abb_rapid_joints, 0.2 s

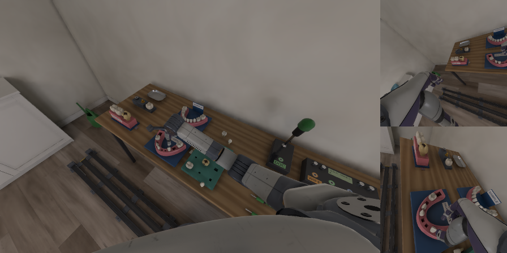R joints 35 6 -47 83 16 -80 48, 563 23 116, -20 14 -97, 98 4 -19, 13, tips 15 27 124, 15 67 126, 7 43 75, -10 40 66, -21 39 60. L joints -26 76 69 123 88 -98 20, 372 457 498, 0 0 -100, -100 0 0, 96, tips 15 12 123, 21 -106 124, 4 -106 125, -13 -107 122, -28 -104 102. Torso joints 796. Base. Head -11 50. Camera 126 -15 744, 64 -12 -76, -19 -98 0
T_ROB_R: MoveAbsJ [35.2,6.1,-47.1,83.2,16.5,-79.8,47.7], vmax, fine, tool0;
T_ROB_R: g_MoveTo 13.4;
T_ROB_R: Set_thumb [14.9,26.5,124.3];
T_ROB_R: Set_index [15.4,66.7,125.7];
T_ROB_R: Set_middle [6.6,43.1,74.5];
T_ROB_R: Set_ring [-10.0,40.0,65.6];
T_ROB_R: Set_little [-21.4,38.9,59.8];
T_ROB_L: MoveAbsJ [-26.4,76.1,69.1,122.5,87.5,-97.5,19.5], vmax, fine, tool0;
T_ROB_L: g_MoveTo 96.0;
T_ROB_L: Set_thumb [15.0,12.0,123.1];
T_ROB_L: Set_index [21.1,-105.7,124.2];
T_ROB_L: Set_middle [4.0,-106.2,125.3];
T_ROB_L: Set_ring [-12.6,-106.9,121.5];
T_ROB_L: Set_little [-28.2,-104.4,102.2];
Set_torso [796.2];
Set_base [0.0,0.0,0.0];
Set_head [-11.1,49.6];

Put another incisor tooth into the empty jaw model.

T_ROB_R: MoveAbsJ [31.1,7.9,-48.9,85.6,12.4,-73.7,48.7], vmax, fine, tool0;
T_ROB_R: g_MoveTo 13.1;
T_ROB_R: Set_thumb [15.0,26.5,124.3];
T_ROB_R: Set_index [15.3,66.0,125.7];
T_ROB_R: Set_middle [6.5,43.1,74.7];
T_ROB_R: Set_ring [-10.0,39.6,65.3];
T_ROB_R: Set_little [-20.9,38.9,59.5];
T_ROB_L: MoveAbsJ [-26.4,76.0,69.2,122.6,87.5,-97.6,19.6], vmax, fine, tool0;
Set_base [-0.1,0.0,0.0];
Set_head [-11.0,49.6];
